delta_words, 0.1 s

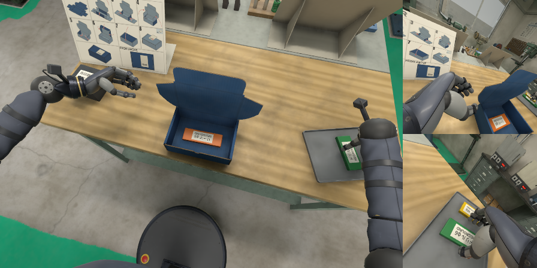R 544 630 209, 0 100 1, 100 0 7, 66, tips 15 6 124, 21 87 126, 4 87 126, -13 88 122, -28 89 109. L -221 492 365, 86 47 -22, -25 0 -97, 26, tips 15 -26 124, 21 -67 125, 4 -67 125, -13 -68 121, -27 -70 109. Base. Camera 1527, -1 92 39, 100 1 0

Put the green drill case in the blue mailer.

R down 18 cw 1 open 1t500500500i500500500m500499500r500500500l500501500 L right 0 close 1i500501500m500501500r500500500l499500500 B500500500
